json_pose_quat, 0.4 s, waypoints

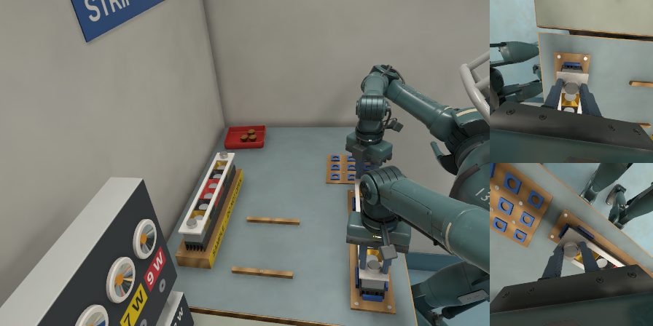R 307 -178 94, 0 0 -100, -70 72 0, 33. L 326 125 96, 0 -1 -100, 98 -22 0, 33. Base. Camera 440 645 715, 19 -81 -56, -98 -15 -12
{"right": {"position": [0.307, -0.178, 0.094], "rotation": [0.000, -0.377, 0.926, -0.001], "gripper": 0.033}, "left": {"position": [0.326, 0.125, 0.096], "rotation": [0.002, 0.780, 0.626, -0.003], "gripper": 0.033}, "base": [0.000, 0.000, 0.000]}

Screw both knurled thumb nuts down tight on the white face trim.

{"right": {"position": [0.307, -0.177, 0.094], "rotation": [0.000, -0.373, 0.928, -0.001], "gripper": 0.014}, "left": {"gripper": 0.014}}
